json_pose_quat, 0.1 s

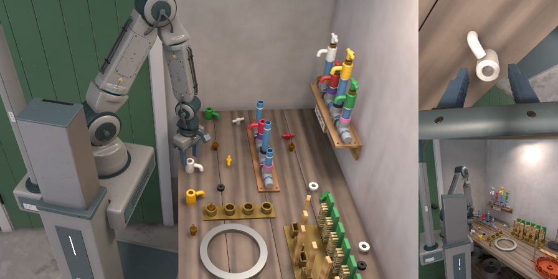R 237 -231 821, 0 0 -100, -89 46 0, 49. Base. Camera -893 -564 1898, 75 17 -64, 23 -97 1
{"arm": {"position": [0.237, -0.231, 0.821], "rotation": [0.001, -0.520, 0.854, -0.001], "gripper": 0.049}, "base": [0.000, 0.000, 0.000]}

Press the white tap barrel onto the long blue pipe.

{"arm": {"position": [0.237, -0.231, 0.804], "rotation": [0.002, -0.518, 0.855, -0.001]}}
